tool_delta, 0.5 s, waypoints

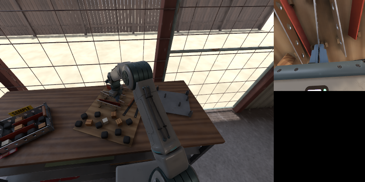R -152 652 608, 0 100 0, 51 0 86, 2. Base. Camera 1565, 0 68 74, 100 0 0

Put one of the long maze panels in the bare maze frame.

R435522434500500496498 B500500500
